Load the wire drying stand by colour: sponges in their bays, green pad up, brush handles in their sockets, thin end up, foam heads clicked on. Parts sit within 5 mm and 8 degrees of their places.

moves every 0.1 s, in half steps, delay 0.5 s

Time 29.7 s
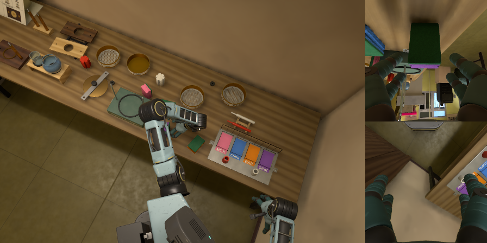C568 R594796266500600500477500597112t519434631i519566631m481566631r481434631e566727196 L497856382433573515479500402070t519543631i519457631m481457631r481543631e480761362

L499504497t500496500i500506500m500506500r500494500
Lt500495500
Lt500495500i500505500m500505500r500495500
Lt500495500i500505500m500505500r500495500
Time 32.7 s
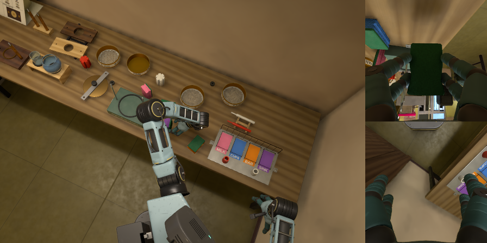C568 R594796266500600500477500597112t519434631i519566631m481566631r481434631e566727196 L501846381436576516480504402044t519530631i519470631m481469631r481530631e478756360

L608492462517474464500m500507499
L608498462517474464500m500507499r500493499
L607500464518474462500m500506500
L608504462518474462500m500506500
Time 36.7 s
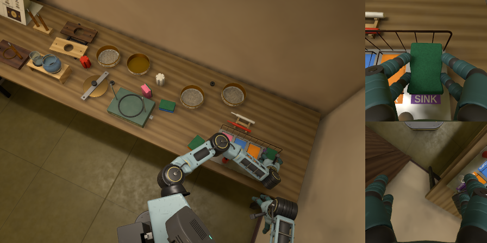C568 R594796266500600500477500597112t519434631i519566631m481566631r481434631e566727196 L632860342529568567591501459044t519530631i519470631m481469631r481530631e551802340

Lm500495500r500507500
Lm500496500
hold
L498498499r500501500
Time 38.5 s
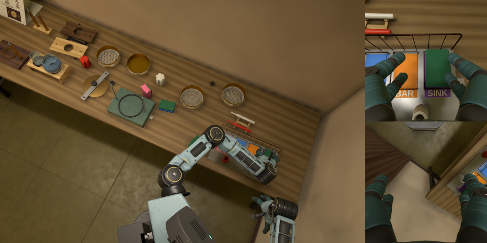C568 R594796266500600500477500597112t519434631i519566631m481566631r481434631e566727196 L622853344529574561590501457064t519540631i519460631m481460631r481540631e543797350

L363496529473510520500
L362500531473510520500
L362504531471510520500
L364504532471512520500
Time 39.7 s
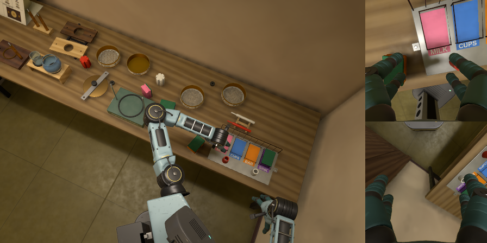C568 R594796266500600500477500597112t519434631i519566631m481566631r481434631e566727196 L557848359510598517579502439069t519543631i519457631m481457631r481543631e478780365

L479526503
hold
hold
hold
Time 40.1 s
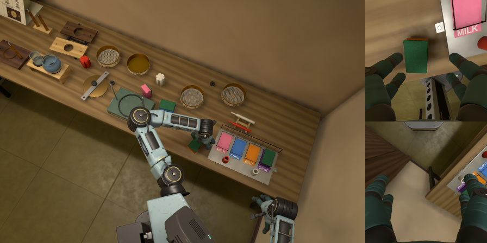C568 R594796266500600500477500597112t519434631i519566631m481566631r481434631e566727196 L539852363503600504576500435069t519543631i519457631m481457631r481543631e464776358

hold
L499514497
L501530498
L503552499e520514514
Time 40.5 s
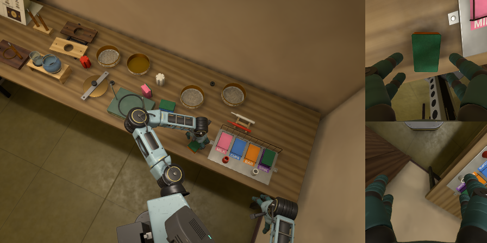C568 R594796267500600500477500597112t519434631i519566631m481566631r481434631e566727196 L534857364500600500575500434069t519543631i519457631m481457631r481543631e462775357

L503564499t500495500i500505500m500505500r500495500
L501560498500500500500t500496500m500506500
L499548497t500496500m500505500
L499530497t500497500i500505500m500505500r500495500
Lt500499500i500501500m500501500r500499500
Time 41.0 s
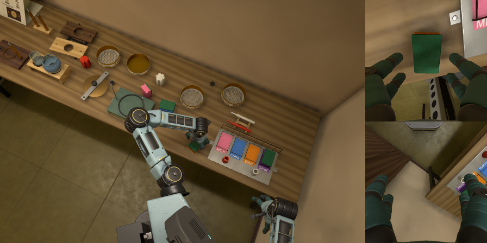C568 R594796266500600500477500597112t519434631i519566631m481566631r481434631e566727196 L534859364500600500575500434069t519543631i519457631m481457631r481543631e463775358

hold
Lt500495500i500505500m500505500r500495500
L499498497
Lt500495500i500505500
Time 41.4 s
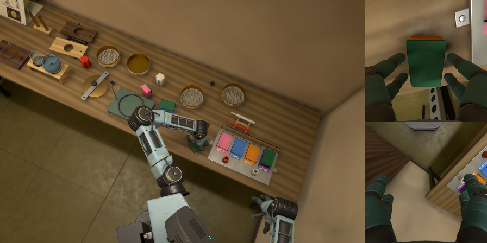C568 R594796267500600500477500597112t519434631i519566631m481566631r481434631e566727196 L534869364500600500575500434061t519539631i519461631m481462631r481539631e467777361

Lt500498500
Lt500494499i500509499m500509499r500491499
Lt500491499i500514498m500514498r500486498
L499496497t500490498i500515497m500515497r500485497
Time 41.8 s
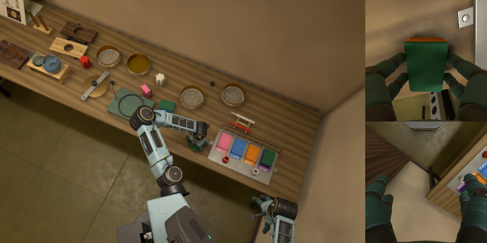C568 R594796266500600500477500597112t519434631i519566631m481566631r481434631e566727196 L534871364500600500575500434057t519537631i519463631m481463631r481537631e468777361

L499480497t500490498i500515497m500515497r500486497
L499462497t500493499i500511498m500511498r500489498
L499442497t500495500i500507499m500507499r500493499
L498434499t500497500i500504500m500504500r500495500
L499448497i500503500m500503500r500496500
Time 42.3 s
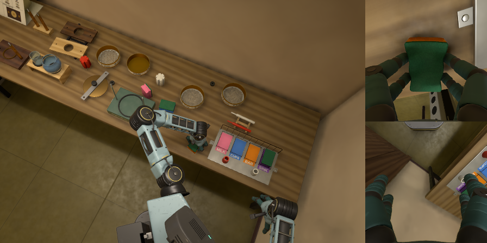C568 R594796266500600500477500597112t519434631i519566631m481566631r481434631e566727196 L534871364500600500575500434045t519531631i519469631m481469631r481530631e468777361

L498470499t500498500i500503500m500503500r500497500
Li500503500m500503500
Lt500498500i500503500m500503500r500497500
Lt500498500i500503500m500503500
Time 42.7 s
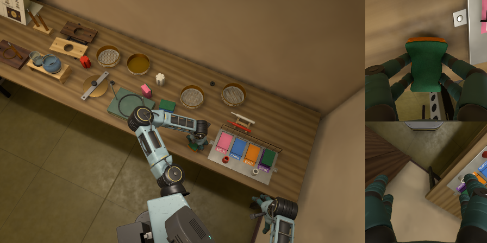C568 R594796266500600500477500597112t519434631i519566631m481566631r481434631e566727196 L534865364500600500575500434039t519528631i519473630m481473630r481528631e466776360

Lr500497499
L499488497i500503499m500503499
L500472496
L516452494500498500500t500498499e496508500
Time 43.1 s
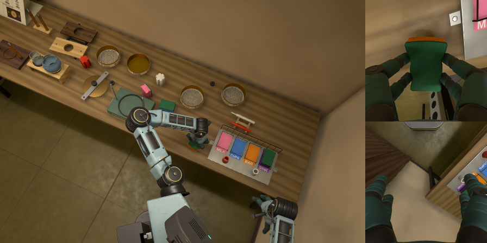C568 R594796266500600500477500597112t519434631i519566631m481566631r481434631e566727196 L534860364500600500575500434043t519529631i519470631m481470631r481530631e464775358

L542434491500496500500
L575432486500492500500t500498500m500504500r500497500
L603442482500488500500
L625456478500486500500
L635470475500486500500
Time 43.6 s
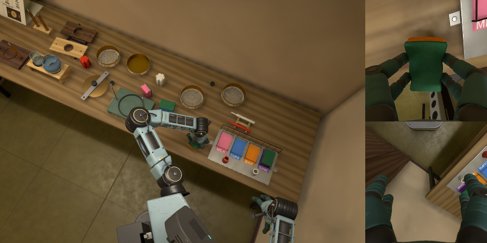C568 R594796266500600500477500597112t519434631i519566631m481566631r481434631e566727196 L534858364500600500575500434045t519530631i519468632m481468631r481531631e463775358

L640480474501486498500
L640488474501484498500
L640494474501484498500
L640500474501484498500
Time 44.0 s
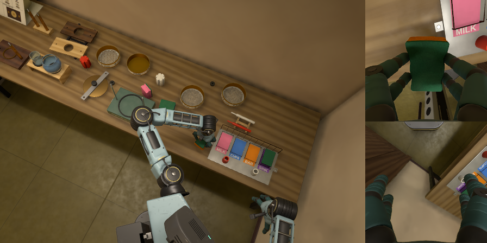C568 R594796266500600500477500597112t519434631i519566631m481566631r481434631e566727196 L544848363500600500578500437047t519531631i519468631m481468631r481532631e469778362

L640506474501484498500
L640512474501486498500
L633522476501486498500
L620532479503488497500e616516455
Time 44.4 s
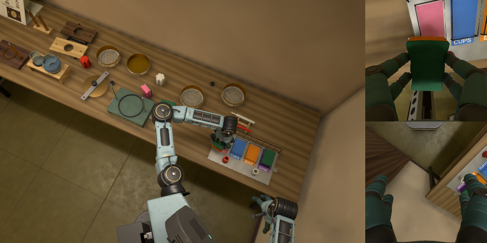C568 R594796267500600500477500597112t519434631i519566631m481566631r481434631e566727196 L567844360499600500583500444047t519531632i519468631m481468632r481532632e491783368

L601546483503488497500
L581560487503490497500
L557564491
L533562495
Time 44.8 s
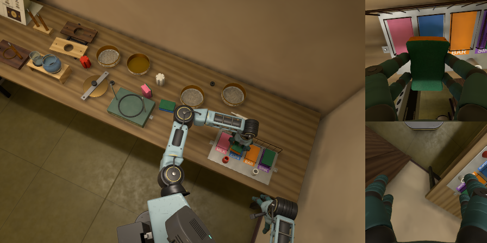C568 R594796266500600500477500597112t519434631i519566631m481566631r481434631e566727196 L590845356499600499588501452047t519531632i519468631m481468632r481532632e515788366

L512548499
hold
L498510499
hold
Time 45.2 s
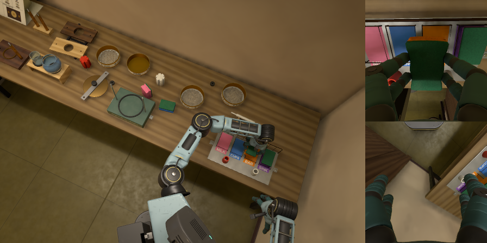C568 R594796266500600500477500597112t519434631i519566631m481566631r481434631e566727196 L609852353499600499591501458047t519531632i519468631m481468632r481532632e533791359

hold
L501510498
L503520499501500498500
L503532499
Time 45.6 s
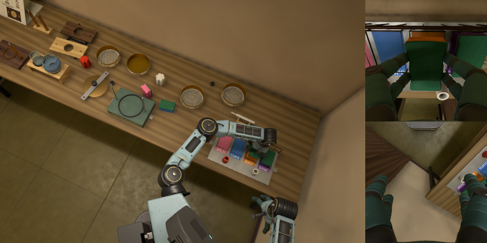C568 R594796267500600500477500597112t519434631i519566631m481566631r481434631e566727196 L613860353499600500591501459047t519531632i519468631m481468632r481532632e537794355

L500536500
L498534499
L498530499
Lt500500499i500501500m500502500r500498500
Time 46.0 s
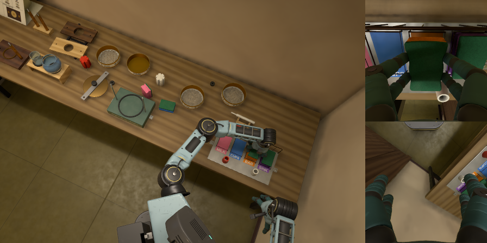C568 R594796266500600500477500597112t519434631i519566631m481566631r481434631e566727196 L613862353500600500591501459047t519531632i519468631m481468632r481532632e537794355

Lt500505500i500496500m500497500r500504500
Lt500508500i500493500m500493500r500507500
Lm500494499r500506499
Lt500505499i500495499m500495499r500505499
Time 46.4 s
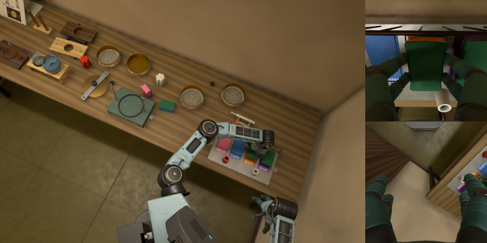C568 R594796266500600500477500597112t519434631i519566631m481566631r481434631e566727196 L614868353500600500591500459047t519531632i519468631m481468632r481532632e538797354

Lt500502500i500498500m500498500r500502500
Li500499500r500501500
Lt500499500
hold
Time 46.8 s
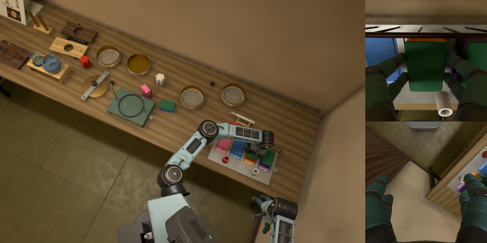C568 R594796266500600500477500597112t519434631i519566631m481566631r481434631e566727196 L614869353500600500591500459056t519536631i519464631m481464632r481536632e539797354

hold
L499482497
L499462497
L499432497
L497406497
L496384494499498497500
L496372489500498496500
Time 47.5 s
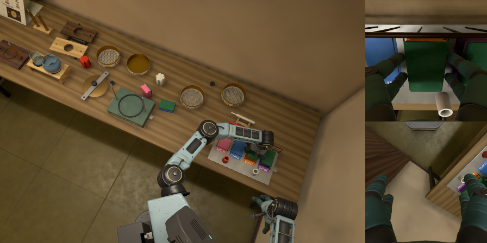C568 R594796266500600500477500597112t519434631i519566631m481566631r481434631e566727196 L614869353500600500591500459063t519539631i519460631m481460631r481540631e538797354

L493366481502500492500
L491364472503500488500
L489364466505500485500
L489364462503500484500
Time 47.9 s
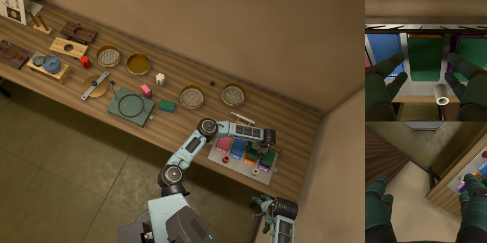C568 R594796266500600500477500597112t519434631i519566631m481566631r481434631e566727196 L614863353500600500591500459063t519539631i519460631m481460631r481540631e537794355

L488366459504500482500
L488368455504500482500
L487372443504500482500
L485380433504500482500e502460496
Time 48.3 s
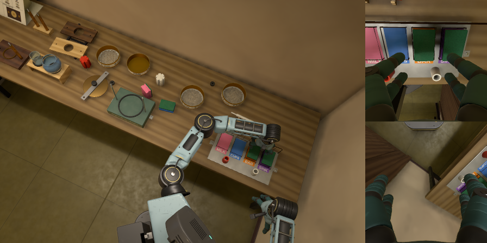C568 R594796266500600500477500597112t519434631i519566631m481566631r481434631e566727196 L613839351505600501591496459063t519539631i519460631m481460631r481540631e534787358

L481396427503500484500e505462494
L482414425504500486500
L484438435503500488500
L487458448
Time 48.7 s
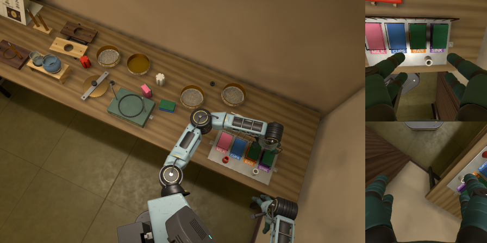C568 R594796266500600500477500597112t519434631i519566631m481566631r481434631e566727196 L612817344515599504590487459063t519539631i519460631m481460631r481540631e531781360

L491478467500500496500
hold
L497496492
hold
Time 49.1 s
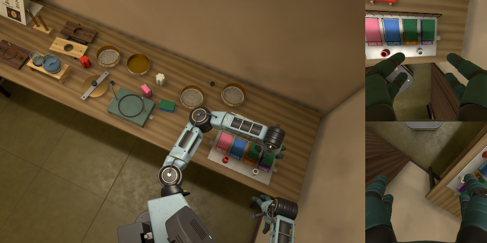C568 R594796266500600500477500597112t519434631i519566631m481566631r481434631e566727196 L610799334525597506589480459063t519539631i519460631m481460631r481540631e531775360

hold
hold
B500503502
B500508507
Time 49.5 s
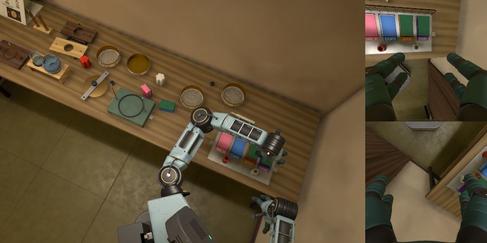C568 R594796266500600500477500597112t519434631i519566631m481566631r481434631e566727196 L608794327529596507588477459063t519539631i519460631m481460631r481540631e532773359

B499515512
B499521517
B499526522
B498531526
B497537530
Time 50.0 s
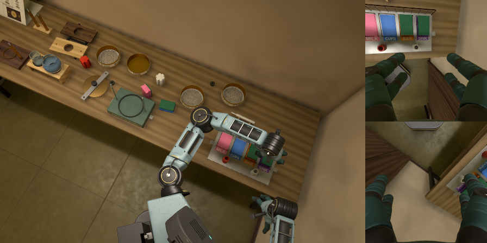C568 R594796267500600500477500597112t519434631i519566631m481566631r481434631e566727197 L608794328528596507588477459063t519539631i519460631m481460631r481540631e532772359

B497542534
B497546539
B496550542
B496554545
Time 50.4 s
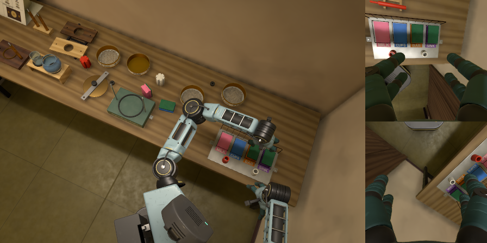C568 R590796282500600500471500596112t519434631i519566631m481566631r481434631e565727208 L600794343528596509590477464063t519539631i519460631m481460631r481540631e524773369

B496557547
B495559550
B494562552
B494564553
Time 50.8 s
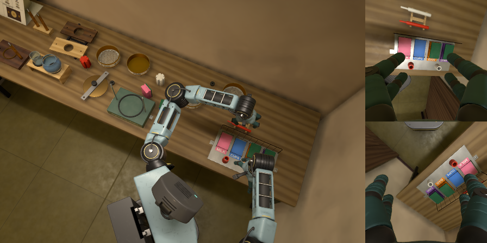C568 R578796310500600500461500592112t519434631i519566631m481566631r481434631e562727232 L582794372527596512594477474063t519539631i519460631m481460631r481540631e505773388

B495565554
B495565555
B494565555
B494565554
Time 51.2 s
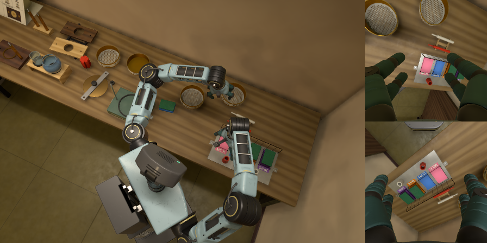C568 R559796345500600500448500585112t519434631i519566631m481566631r481434631e554727265 L554794407525596515597477488063t519539631i519460631m481460631r481540631e476773411

B495564553
B495562552
B495560550
B495558548
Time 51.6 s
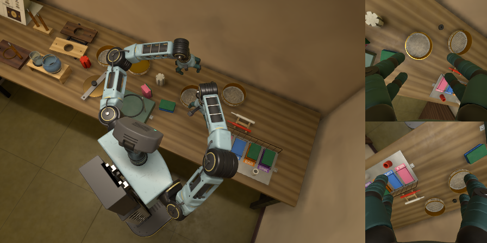C568 R531796380500600500435500576112t519434631i519566631m481566631r481434631e540727300 L515794441522596519597477504063t519539631i519460631m481460631r481540631e438773432

B496555545
B496551542
B497546539
B497542536
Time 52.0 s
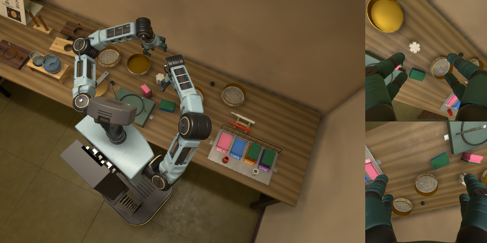C568 R502796407500600500425500566112t519434631i519566631m481566631r481434631e520727333 L479794464519596522596477518063t519539631i519460631m481460631r481540631e398772446

B497538531
B498533527
B499527523
B499521518
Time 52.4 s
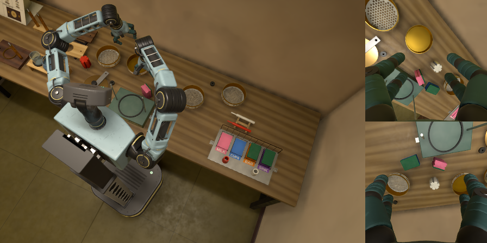C568 R467796431500600499416500554112t519434631i519566631m481566631r481434631e499727358 L435794484516596525592477532063t519539631i519460631m481460631r481540631e363772453

B499515513
B500510508
hold
hold
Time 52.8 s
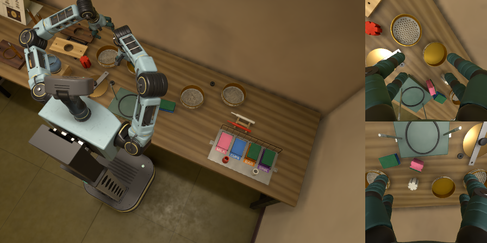C568 R445796442500600500411500546112t519434631i519566631m481566631r481434631e482727373 L408794492514596526588476540063t519539631i519460631m481460631r481540631e338772455

hold
hold
hold
hold
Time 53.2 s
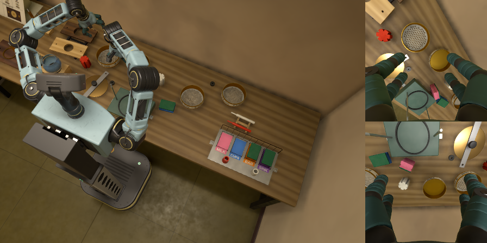C568 R437796446500600500410500543112t519434631i519566631m481566631r481434631e474727380 L398794495513596527587477543063t519539631i519460631m481460631r481540631e327772455

hold
hold
hold
R508512497497504503500t500512500i500488500m500488500r500512500
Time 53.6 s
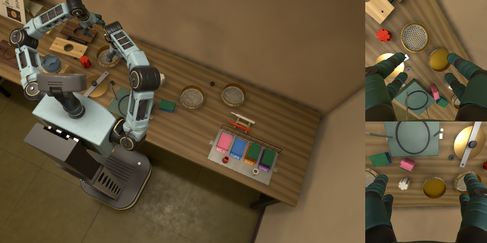C568 R437796446500600500410500543112t519434631i519566631m481566631r481434631e474727380 L399794495512596527587477543063t519539631i519460631m481460631r481540631e326772455

R516528499492506507500
R529552500485512513500t500511500i500489500m500489500r500511500
R541572501478516519500t500510499i500490499m500490499r500510499
R550590501474520523500t500511500i500490500m500490500r500510500
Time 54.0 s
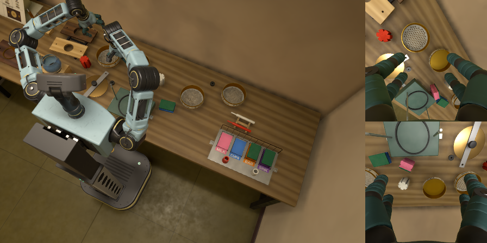C568 R437796446500600500410500543112t519434631i519566631m481566631r481434631e474727380 L398794495512596527587477543063t519539631i519460631m481460631r481540631e326773455

R557600500471522524500t500502500i500497500m500497500r500503500
R559606501469524525500t500513500i500479500m500479500r500521500
R560608499469524525500t500503500i500496500m500496500r500504500e557592544
R558610498469524525500t500500499i500500499m500500499r500500499e560608541
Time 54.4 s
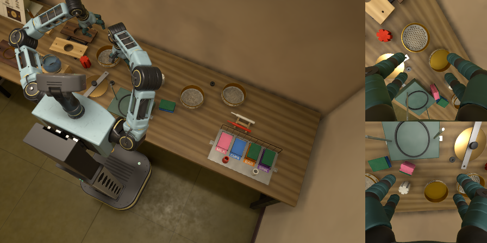C568 R439800446497600496411499546093t519446631i519555632m481555632r481445632e476729382 L398794495513596527587477543063t519539631i519460631m481460631r481540631e326773455

R560610499469524525500t500497500i500505499m500505499r500495499e563626536
R560610499469524525500t500499500e552630531
R560610499470526526500e541634526
R555604499471524524500e521628521
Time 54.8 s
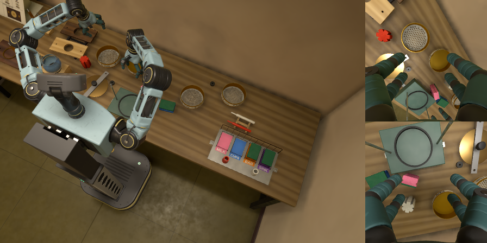C568 R448817447480596479419496558066t519459632i519540632m481540632r481460632e484740389 L398794495512596527587477543063t519539631i519460631m481460631r481540631e326773455

R549592499475522521500
R538572498480516515500
R528552497486512511500
R517530497
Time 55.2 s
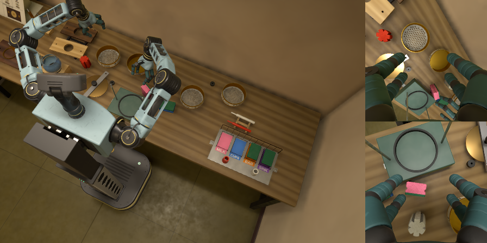C568 R457835447463586465428496569070t519457631i519543631m481543631r481457631e494759395 L398794495512596527587477543063t519539631i519460631m481460631r481540631e326773455

hold
hold
hold
hold
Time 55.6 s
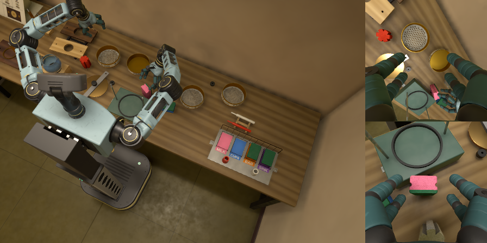C568 R465850447448575459437499578070t519457631i519543631m481543631r481457631e497778398 L399794495512596527587477543063t519539631i519460631m481460631r481540631e326773455

hold
hold
R498498495
hold
R500498496
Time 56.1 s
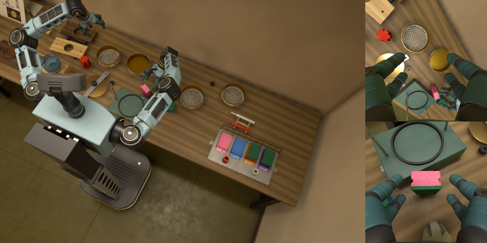C568 R466853447446573458439500579070t519457631i519543631m481543631r481457631e496782399 L398794495512596527587477543063t519539631i519460631m481460631r481540631e326773455

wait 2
R499514497
R497532497e493538506
R497552497499498502500e481550507
R497564497t500505500i500495500m500495500r500505500e476560509
R500562496500500500500e474552512
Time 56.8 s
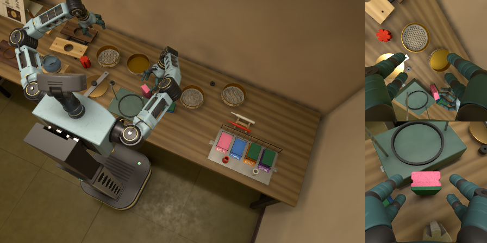C568 R466853447446573458439500579070t519457631i519543631m481543631r481457631e496782399 L398794495512596527587477543063t519539631i519460631m481460631r481540631e326773455

R500552496t500501500i500499500m500499500r500501500
R500532496t500504500i500493500m500493500r500507500
Rt500501500i500499500m500499500r500501500
Rt500504500i500494500m500494500r500506500
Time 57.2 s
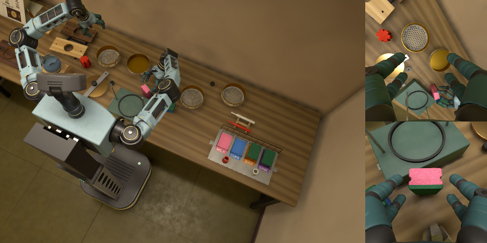C568 R466858447446573458438500579070t519457631i519543631m481543631r481457631e495786399 L398794495512596527587477543063t519539631i519460631m481460631r481540631e326772455

Rt500505500
Ri500495500m500495500r500505500
Rt500505500i500495500m500495500r500505500
Rt500505500i500495500
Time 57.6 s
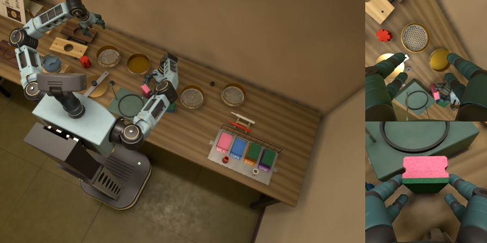C568 R466866447446573458438500579060t519462631i519538631m481538631r481462631e492793400 L398794495512596527587477543063t519539631i519460631m481460631r481540631e326773455

Rt500504499i500495499m500495499r500505499
Rt500507498i500489498m500490498r500510498
R499496497t500510498i500484497m500486497r500514497
R499480497t500510498i500484497
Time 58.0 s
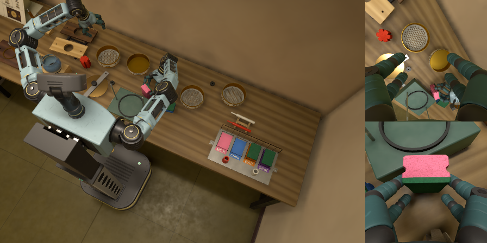C568 R466867447446573458438500579053t519466631i519535631m481533631r481467631e492793401 L398794495512596527587477543063t519539631i519460631m481460631r481540631e326773455

R500460496t500508499i500489498m500494499r500506499
R502442496t500506500i500492499m500499501r500501501
R502434496t500504500i500495499m500502501r500498501
R500448496t500503500i500496500m500503501r500497501
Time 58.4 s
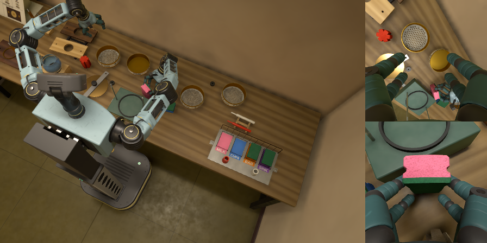C568 R466867447446573458438500579045t519470630i519531631m481526630r481474630e492793401 L398794495512596527587477543063t519539631i519460631m481460631r481540631e326773455

Ri500496500m500503501r500497501
Rt500503500i500497500m500503501r500497501
hold
Rt500502500m500502501r500498501
